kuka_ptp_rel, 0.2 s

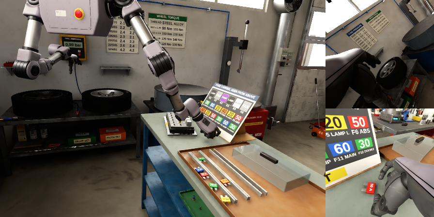R joints -33 35 59 -21 -32 163, 126 -695 23, 42 -14 -90, -43 -90 -6, 22, tips 15 21 109, 23 72 110, 5 44 74, -11 40 66, -27 38 59. L joints -25 5 135 0 -45 -2, 408 288 310, 47 8 -88, -88 10 -46, 96, tips 15 12 123, 26 -105 124, 5 -106 125, -16 -106 122, -40 -102 103. Torso joints 714. Base. Camera -1007 -579 508, 95 14 -29, 16 -99 5

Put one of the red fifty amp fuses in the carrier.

R: PTP_REL {A1 3.56, A2 -0.92, A3 -5.21, A4 -1.88, A5 2.90, A6 -0.48}
R: GRIP(22.5)
